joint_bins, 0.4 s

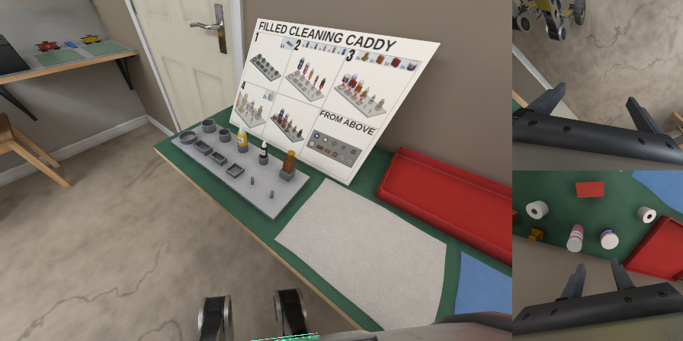R joints 95 131 -69 84 95 -100 -35, 89 -681 132, 31 -5 -95, 18 98 1, 45. L joints -63 83 92 122 103 -115 27, 272 419 135, 0 0 -100, 0 100 0, 110. Torso joints 270. Base. Head -5 48. Camera 118 -7 342, 67 -6 -74, -9 -100 0

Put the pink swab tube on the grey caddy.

138 129 102 102 121 146 100 104 128 128 128 128 128 128 128 255 128 128 128 128 128 128
